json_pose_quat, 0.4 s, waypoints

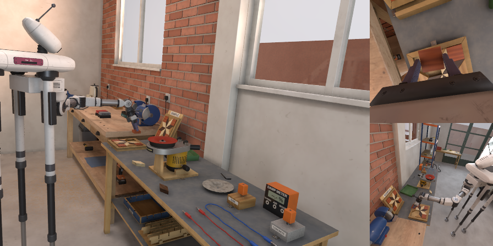R 946 1 136, 32 -19 -93, -48 -88 1, 56. Base. Camera -714 -1530 646, 83 53 -19, 55 -83 9
{"arm": {"position": [0.946, 0.001, 0.136], "rotation": [0.053, 0.952, -0.242, 0.180], "gripper": 0.056}, "base": [0.000, 0.000, 0.000]}

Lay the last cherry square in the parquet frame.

{"arm": {"position": [0.960, 0.053, 0.083], "rotation": [0.045, 0.960, -0.208, 0.183], "gripper": 0.045}}
